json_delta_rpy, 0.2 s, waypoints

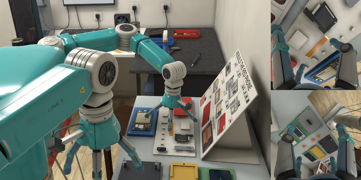R 316 -329 285, 0 0 -100, 0 100 0, 126, tips 0 -73 123, 72 0 123, 0 72 123, -72 0 123. L 494 220 40, -5 1 -100, -14 -99 0, 98, tips 0 56 123, 96 0 109, 0 -56 123, -96 0 108. Base. Camera 410 -782 687, -4 89 -45, 100 2 -5

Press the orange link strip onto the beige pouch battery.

{"right": {"position": {"x": -0.1, "y": 0.0, "z": 0.0}}, "left": {"position": {"x": 2.8, "y": -1.7, "z": -1.3}, "rotation": {"roll": 0.0, "pitch": 0.1, "yaw": 0.0}, "grip": 0.78, "thumb": {"thumb_x": 0.0, "thumb_y": 0.2, "thumb_z": 0.0}, "index": {"index_x": 0.4, "index_y": 0.0, "index_z": -0.2}, "middle": {"middle_x": 0.0, "middle_y": -0.4, "middle_z": 0.0}, "ring": {"ring_x": -0.3, "ring_y": 0.0, "ring_z": -0.3}}}
